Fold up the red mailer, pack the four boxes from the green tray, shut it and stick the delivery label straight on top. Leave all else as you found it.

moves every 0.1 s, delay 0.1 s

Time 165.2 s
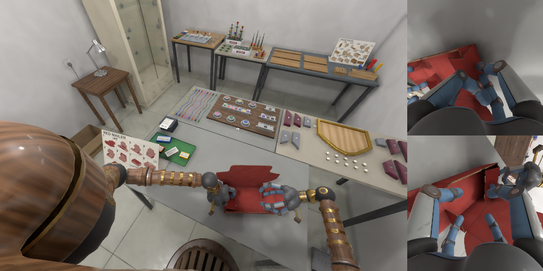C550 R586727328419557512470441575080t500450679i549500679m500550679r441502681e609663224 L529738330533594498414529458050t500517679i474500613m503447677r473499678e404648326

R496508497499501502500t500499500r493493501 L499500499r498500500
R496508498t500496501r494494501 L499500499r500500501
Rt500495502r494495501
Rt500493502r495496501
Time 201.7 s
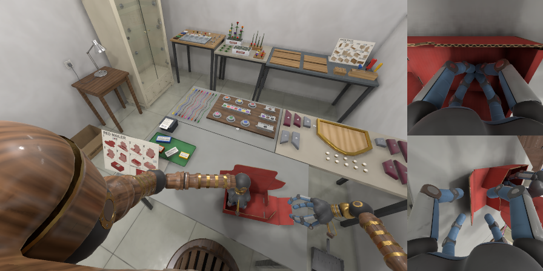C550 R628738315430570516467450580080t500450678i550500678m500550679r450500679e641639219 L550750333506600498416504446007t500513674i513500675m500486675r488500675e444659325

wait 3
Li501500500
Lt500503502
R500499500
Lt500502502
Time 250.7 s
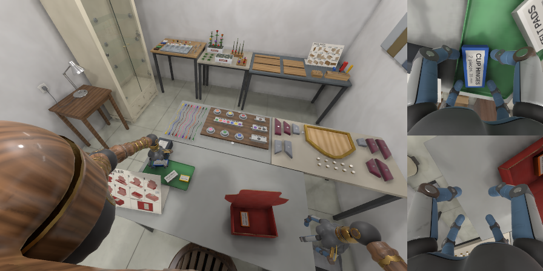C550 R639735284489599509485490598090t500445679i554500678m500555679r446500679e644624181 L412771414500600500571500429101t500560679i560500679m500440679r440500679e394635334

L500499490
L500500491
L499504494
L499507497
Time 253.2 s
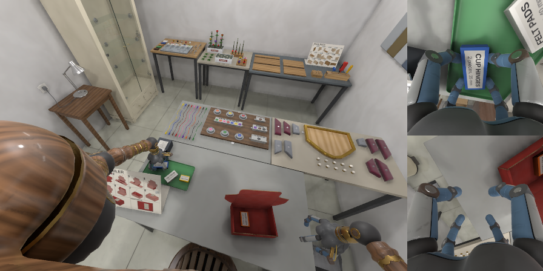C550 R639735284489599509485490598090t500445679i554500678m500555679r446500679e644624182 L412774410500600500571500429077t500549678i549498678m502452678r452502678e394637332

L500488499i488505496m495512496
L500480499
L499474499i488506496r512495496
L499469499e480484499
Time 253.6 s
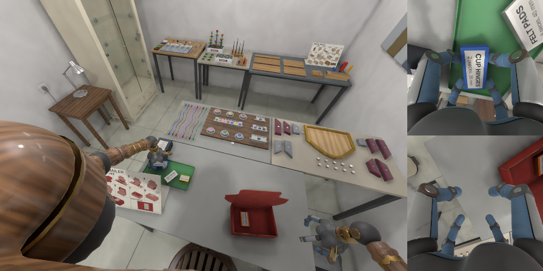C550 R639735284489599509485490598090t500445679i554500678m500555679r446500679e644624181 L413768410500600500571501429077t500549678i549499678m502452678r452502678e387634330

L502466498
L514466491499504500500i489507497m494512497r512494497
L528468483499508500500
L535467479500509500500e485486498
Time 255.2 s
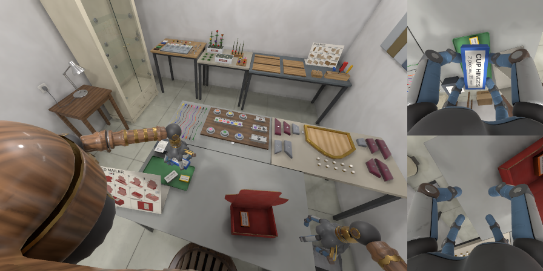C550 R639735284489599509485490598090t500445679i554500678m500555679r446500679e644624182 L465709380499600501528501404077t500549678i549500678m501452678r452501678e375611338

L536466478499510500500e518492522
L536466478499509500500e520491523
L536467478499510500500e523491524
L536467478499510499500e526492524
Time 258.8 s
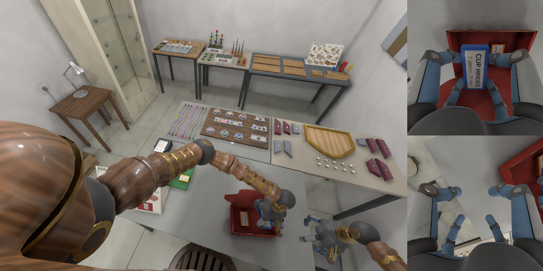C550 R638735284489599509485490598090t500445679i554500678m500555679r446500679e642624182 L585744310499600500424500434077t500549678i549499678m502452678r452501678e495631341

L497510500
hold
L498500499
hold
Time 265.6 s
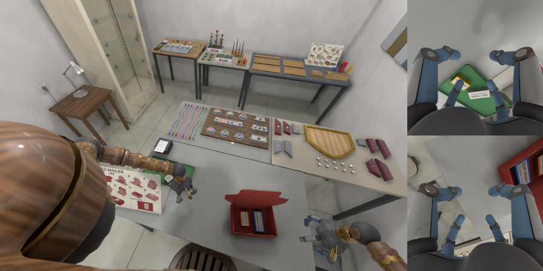C550 R639735284489599509485490598090t500445679i554500678m500555679r446500679e644624182 L462757356500600499481499402095t500557678i558500678m500442679r442500679e383622337

L468503542501493500500e488503486
L467502541501493500500e491503488
L466502540501494500500
L468501539501494500500
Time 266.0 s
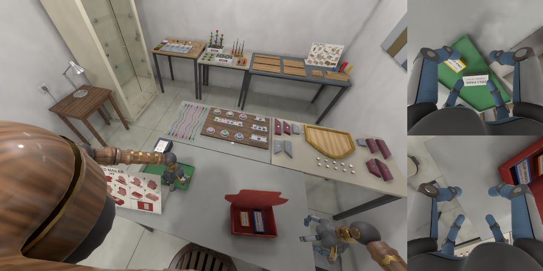C550 R639735284489599509485490598090t500445679i554500678m500555679r446500679e644624182 L447759375500600500491500400095t500557678i558500678m500442679r442500679e378622333

L474501532500494500500
L480501524500496500500
L487500515501498500500
L493499508
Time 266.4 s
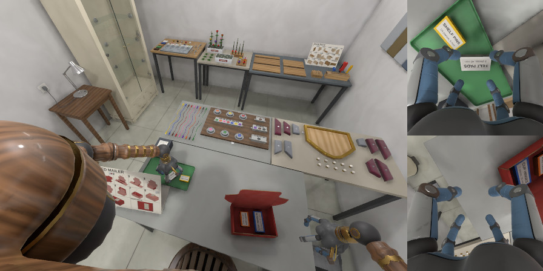C550 R639735284489599509485490598090t500445679i554500678m500555679r446500679e644624182 L438760386500600499497499400095t500557678i558500678m500442679r442500679e379621334

L497499502501499501500
hold
L500500499
hold
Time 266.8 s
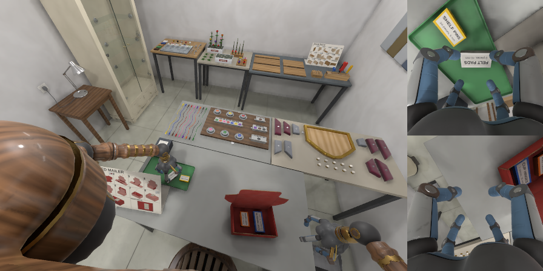C550 R639735284489599509485490598090t500445679i554500678m500555679r446500679e644624182 L437760387499600500498500400095t500557678i558500678m500442679r442500679e379621334

L499502499t500499500i498500500m500501500r502500500
L499511499t500498500i496500500m500504500r504500500e507505503
L498521499t500499500i499500500m500501500r502500500e511512501
L499523499t500497499i496500499m500505499r504500499e512521493
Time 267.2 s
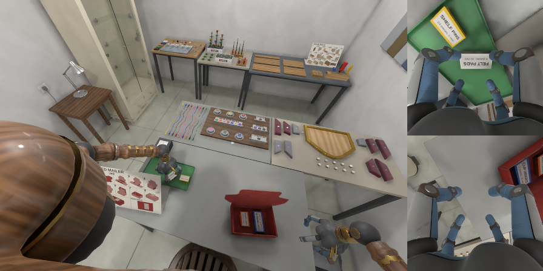C550 R639735284489599509485490598090t500445679i554500678m500555679r446500679e644624182 L437765387499600500498500400092t500556678i556500678m500444679r445500679e381624334

L500520499t500500501i501500500m500499500r499500500e511524487
L499518498t500501501
L499516498
L500509499
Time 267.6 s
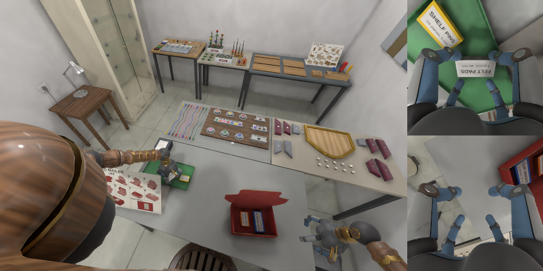C550 R639735284489599509485490598090t500445679i554500678m500555679r446500679e644624182 L437773387500600500498500400092t500556679i556500678m500444679r444500678e385632330

hold
L499500500
hold
Lt500497499i498500500m500502500r502500500
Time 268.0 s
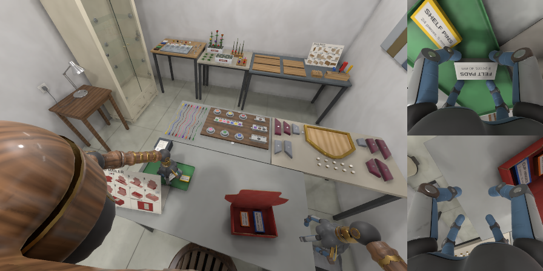C550 R639735284489599509485490598090t500445679i554500678m500555679r446500679e644624182 L437774387500600500498500400092t500556679i556500678m500444679r444500679e386632330

Lt500494499i496500500m500504500r504500500
Lt500495500m500504500r504500500
Lt500496500i496500500m500504500r504500500
Lt500496500i496500500m500504500r504500500
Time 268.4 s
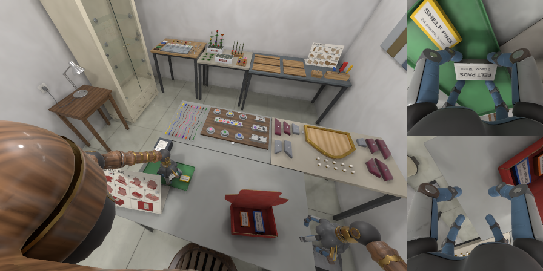C550 R639735284489599509485490598090t500445679i554500678m500555679r446500679e644624182 L437774387499600500498500400083t500551679i552500678m500448679r448500678e386632330

Lt500496500m500504500r504500500
Lt500496500i496500500m500504500r504500500
Lt500496500m500504500r504500500
Lt500501500i496500500m500504500r499500500
Lt500499500i500499500m500501500r501500500
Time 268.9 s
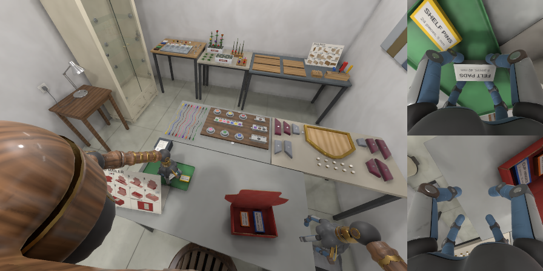C550 R639735284489599509485490598090t500445679i554500678m500555679r446500679e644624182 L437774387499600500498500400074t500546679i548500678m500452679r452500679e386632330

Lt500496499i495500499m500505499r507500499
Lt500491498i489499497m500511497r513500497
Lt500490496i485500495m500515495r515501495
Lt500491497i487499496
Li490497497m503511496r511504496
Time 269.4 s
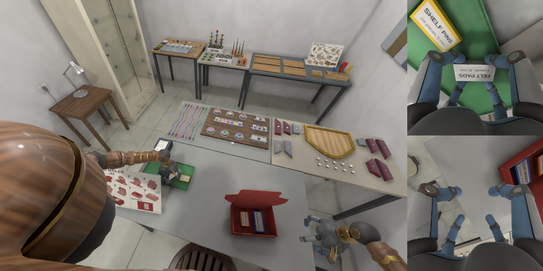C550 R639735284489599509485490598090t500445679i554500678m500555679r446500679e644624182 L437774387499600500498500400066t500543678i543503677m497457678r456497678e386632330

Li492495498m505509497r510506497
Lr509507497
Li492494497m506509497
hold
Lt500492497i492493497m506509497r509508497
L500499499
Li492492497m507509497r509509497
L500500499
L500500499
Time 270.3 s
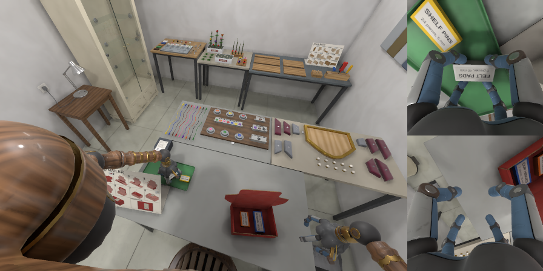C550 R639735284489599509485490598090t500445679i554500678m500555679r446500679e644624182 L437774387499600500498500400066t500543678i542502677m497458677r457497677e386632330

Lm508509497r509510497
L499497499
L499492499i492491497m509509497r509511497
L500485499
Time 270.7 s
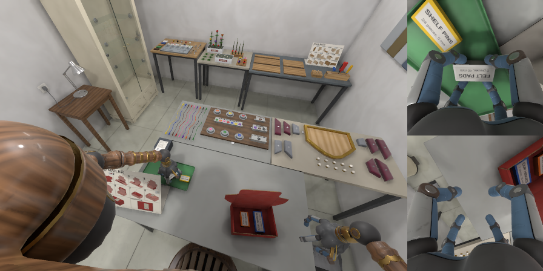C550 R639735284489599509485490598090t500445679i554500678m500555679r446500679e644624182 L437773387499600500498500400066t500543678i542502677m498458677r456498677e385632330

L500478499
L499471499
L499467499e485482503
L508472492499498500500i491490497m510509497e490487502
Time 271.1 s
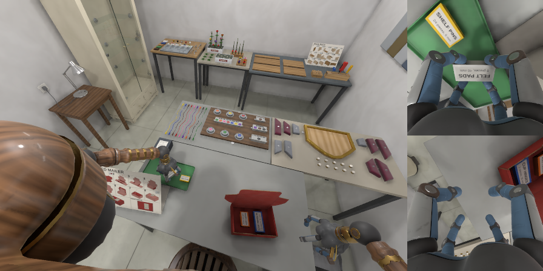C550 R639735284489599509485490598090t500445679i554500678m500555679r446500679e644624182 L437761387499600501498501400066t500543678i542502677m498458677r456498677e378625330

L522484479499496500500e497499498
L534492468500494499500e502509494
L538494464500493500500e505513492
L538493464500493500500e507514493
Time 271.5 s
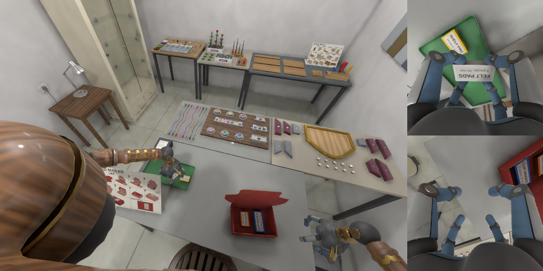C550 R639735284489599509485490598090t500445679i554500678m500555679r446500679e644624182 L450756375499600500507500400066t500543678i542502677m498457678r456498677e378627327

L537493464500493500500e509516493
L537494464500493500500e511518492
L537494464500493500500e513519492
L537494464499494499500e515519492
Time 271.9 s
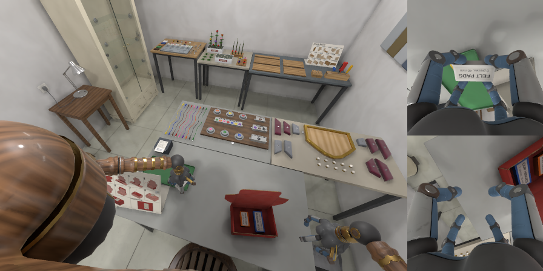C550 R639735284489599509485490598090t500445679i554500678m500555679r446500679e644624182 L466753360499600501518501402066t500543678i542502677m498457678r456498677e381634323

L537493465499494499500e516520492
L537493465500493500500e519521492
L537494464500493500500e521522491
L537494464500493500500e522522490
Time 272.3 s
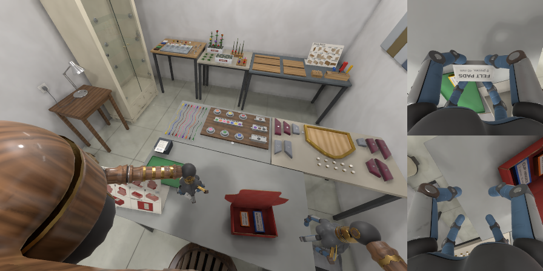C550 R639735284489599509485490598090t500445679i554500678m500555679r446500679e644624182 L481750346499600500527500404066t500543678i542502677m498457678r456498677e386641320

L537493464500493500500e524522490
L537493464500494500500
L536493464500494500500
L536493465500493500500
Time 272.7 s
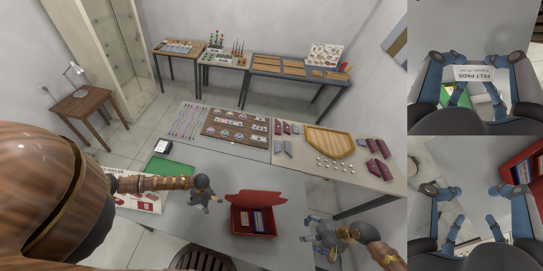C550 R639735284489599509485490598090t500445679i554500678m500555679r446500679e644624182 L500747328499600500538500407066t500543678i542502677m498457678r456498677e400653314

L537494465500493500500
L538495466500493500500
L540495470500493500500
L543497476500493499500
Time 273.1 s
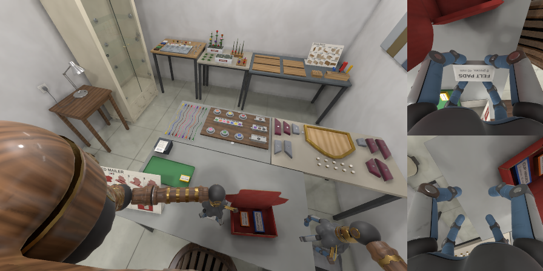C550 R639735284489599509485490598090t500445679i554500678m500555679r446500679e643624182 L517745314499600500548500412066t500543678i542502677m498457678r456498677e415663306

L547499483500493499500
L547501490501493500500
L544503496501494500500
L539504501501495499500i492490498m510510496r510510497
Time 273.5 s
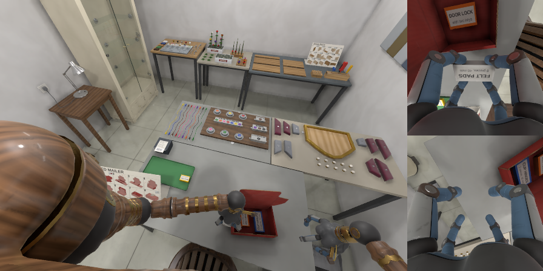C550 R639735284489599509485490598090t500445679i554500678m500555679r446500679e643624183 L538745309499600499557500418066t500543678i542502677m498457678r456498677e436671294

L528503502501496499500e536509465
L519501502e527506470
L516501503501498498500e524503473
L515502503501498499500
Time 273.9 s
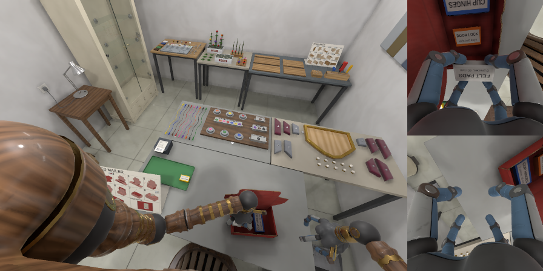C550 R638735284489599509485490598090t500445679i554500678m500555679r446500679e643624183 L549746310499600499561499421066t500543678i543502678m498457677r456498678e449674280

L514503502501498500500
L515502501502498499500e537497455
L520501502502497499500e540493465
L523502504502497500500e545490471
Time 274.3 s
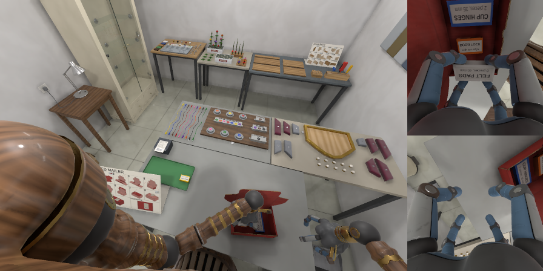C550 R638735284489599509485490598090t500445679i554500678m500555679r446500679e643624183 L557748311499600499564499423066t500543678i543502678m498457677r456498678e466673260

L519501504
L511500503501499499500
L503499503501499499500
hold
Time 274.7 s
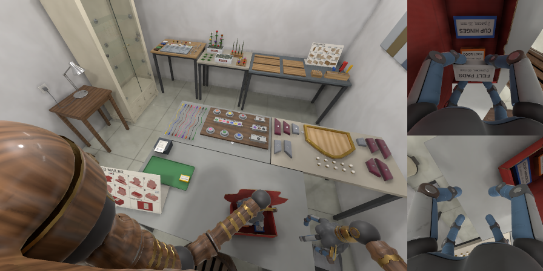C550 R638735285489599509485490598090t500445679i554500678m500555679r446500679e642624183 L562748312499600499566500425066t500543678i543502678m498457677r456498678e476670255

hold
hold
L499517499
L499534500
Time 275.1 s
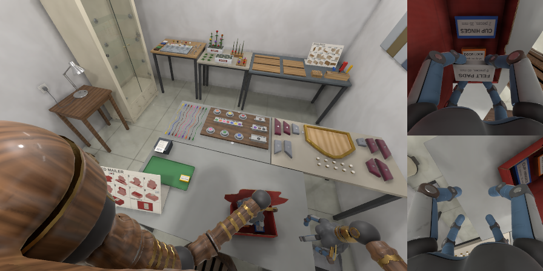C550 R638735284489599509485490598090t500445679i554500678m500555679r446500679e643624183 L563751312499600500566500425066t500543678i543502678m498457677r456498678e477670255

L498535500e507498503
L498529500e505498504
L498522500e506498502
L498514499e505499501
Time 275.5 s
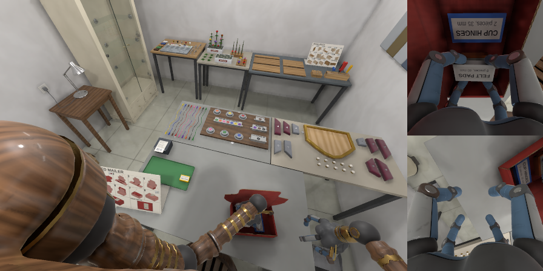C550 R638735284489599509485490598090t500445679i554500678m500555679r446500679e643624183 L562765312499600500566500425066t500543678i543502678m498457677r456498678e479669256

L498506499
hold
L499499499
hold
L499500499t500494498i493493498m507508498r507507498
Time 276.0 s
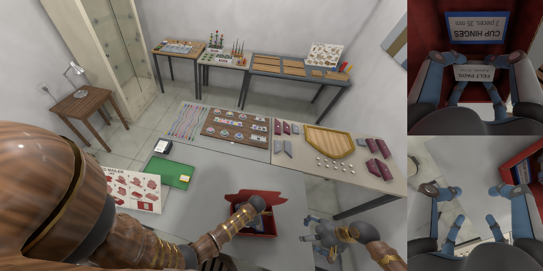C550 R638735284489599509485490598090t500445679i554500678m500555679r446500679e643624183 L562767312500600500566500425066t500543678i543502678m498457677r456498678e479669256

Lt500498499i498497499m502503499r503503499
Lt500501500i501500500m500499500r499500500
Lt500501500i502500500
Lt500502500i502499500m501498500r498501500
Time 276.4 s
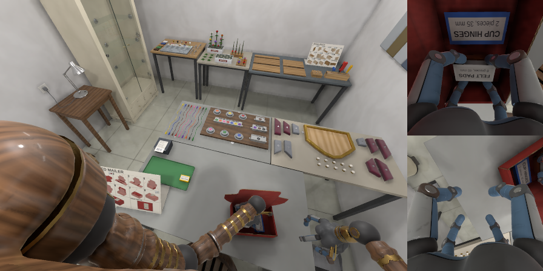C550 R638735284489599509485490598090t500445679i554500678m500555679r446500679e643624183 L563767312500600500566500425069t500545678i544503678m497456678r455496678e479669256

Lt500502500i503499500m501498500r498502500
Lt500506500i507498500m502494500r494502500
Lt500508501i509497501m503492501r492503501
Li506498501r494502501
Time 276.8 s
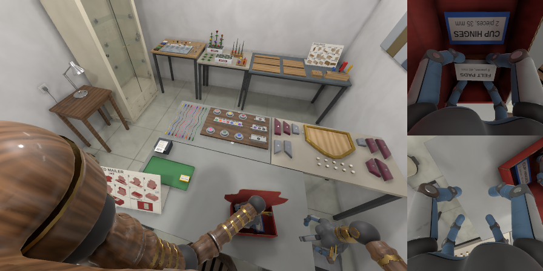C550 R638735284489599509485490598090t500445679i554500678m500555679r446500679e643624183 L563767312500600500566500425081t500551678i550501678m499450678r449498678e479669256

Lt500503501
L498498500
L498494500
L499489499
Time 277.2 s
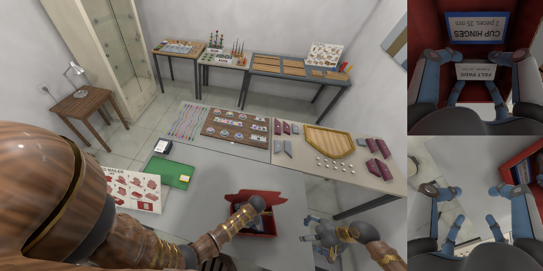C550 R638735284489599509485490598090t500445679i554500678m500555679r446500679e643624183 L562766312500600500566500425087t500554679i553500679m500447679r447499679e479669256

L499478499
L498469500
L498468500e497501499
L497473499e497501501
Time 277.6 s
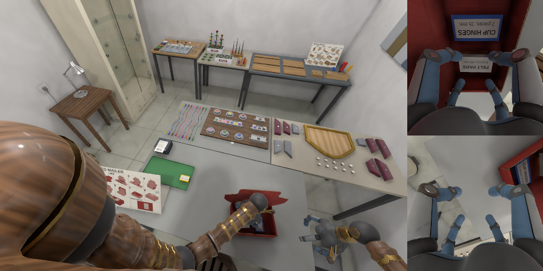C550 R638735285489599509485490598090t500445679i554500678m500555679r446500679e643624183 L563755312500600500566500425087t500554679i553500679m500447679r447499679e476670255

L489485499
L481496498500501501500
L476501499
L475501499499501500500
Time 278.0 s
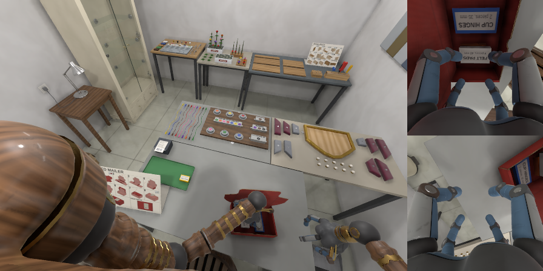C550 R638735285489599509485490598090t500445679i554500678m500555679r446500679e643624183 L556751312499600501565501424087t500554679i553500679m500447679r447499679e466673260

L478501500
L481501500e464503549
L483501499500501500500e468499548
L481501500e474497533
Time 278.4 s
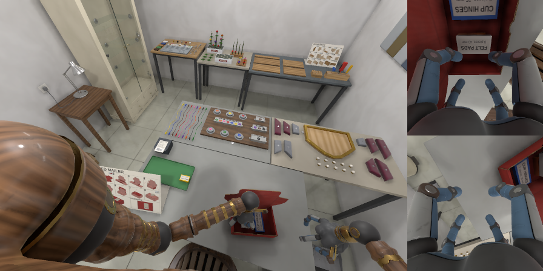C550 R638735285489599509485490598090t500445679i554500678m500555679r446500679e643624183 L550751312499600501564501423087t500554679i553500679m500447679r447499679e453674275

L482501498e480497520
L483501498e483497515
L481500499499501500500
L470501499
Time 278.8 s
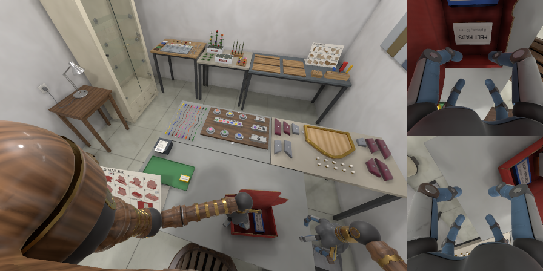C550 R639735284489599509485490598090t500445679i554500678m500555679r446500679e643624183 L542752312500600501563501423087t500554679i553500679m500447679r447499679e440672290

L457503499499501500500
L450503500499502500500
L448503499
L447503499499502500500
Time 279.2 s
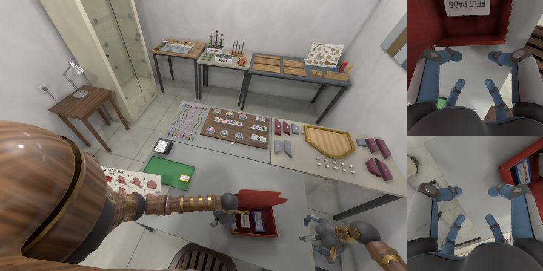C550 R639735284489599509485490598090t500445679i554500678m500555679r446500679e643624182 L522753311500600501562501421087t500554679i553500679m500447679r447499679e419665303

L448503501
L450504509499502501500e460481510
L453504519
L459503529499501501500e470484502
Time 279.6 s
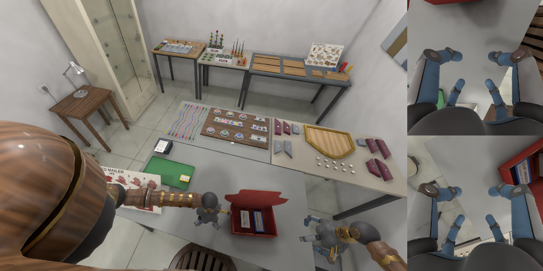C550 R639735284489599509485490598090t500445679i554500678m500555679r446500679e644624183 L500755316500600501560501420087t500554679i553500679m500447679r447499679e400656309

L465503536499502500500e477486502
L470503541
L474502544500501500500
L477502545500501500500
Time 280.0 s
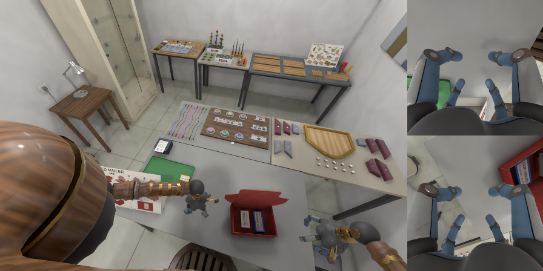C550 R639735284489599509485490598090t500445679i554500678m500555679r446500679e644624182 L487756333500600500558500418087t500554679i553500679m500447679r447499679e392650311

L477502546500502500500
L477502545
L476502545501501500500
L476502544501501500500
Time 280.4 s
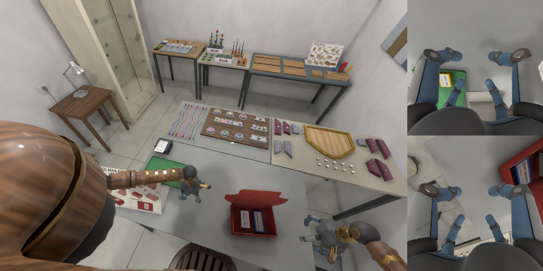C550 R639735284489599509485490598090t500445679i554500678m500555679r446500679e644624182 L477757353500600500556500417087t500554679i553500679m500447679r447499679e389645317

L476502544501501500500e499488518
L477502545501502500500
L477502545
L480502538500501500500
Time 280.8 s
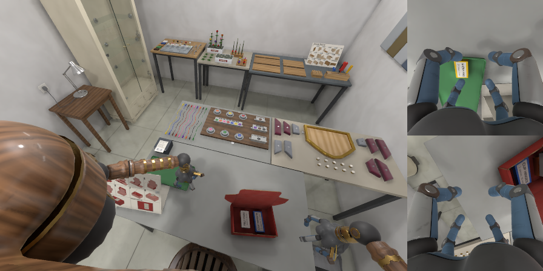C550 R639735284489599509485490598090t500445679i554500678m500555679r446500679e644624182 L467758374499600500554500416087t500554679i553500679m500447679r446499679e389640324

L485501528
L490500517
L494500509
L497499503
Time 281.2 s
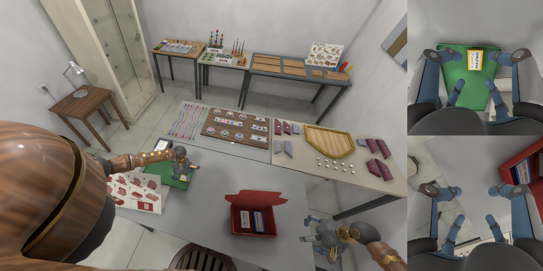C550 R639735284489599509485490598090t500445679i554500678m500555679r446500679e644624182 L463759383500600499553500415087t500554679i553500679m500447679r447499679e390639327

hold
L499500499
hold
Lt500497500i499500500m500502500r502501500
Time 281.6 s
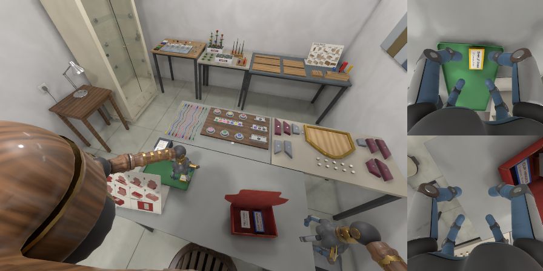C550 R639735284489599509485490598090t500445679i554500678m500555679r446500679e644624182 L463759383499600500553500416087t500554679i553500679m500447679r447499679e390639327

L500509498500501500500t500497499i498500499m500503499r503501499e505502503
L501520497500502500500t500494498i492500498m500508498r508500498e511506503
L501523497t500499500i498500500m500502500r502500500e513508500
L500521498501501500500t500497500i497500500m500503500r503500500e512508499
